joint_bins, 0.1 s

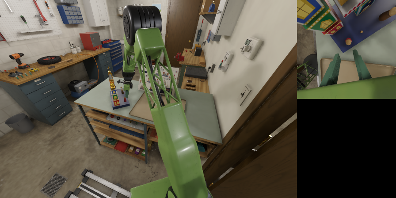R joints -10 37 101 13 39 -76, 850 168 107, 3 14 -99, 97 -24 0, 36. Torso joints 637. Base. Head -14 38. Camera 23 173 691, 77 -20 -61, -25 -97 0

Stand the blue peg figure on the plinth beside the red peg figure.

130 124 133 119 128 146 89 128 128 128 128 128 128
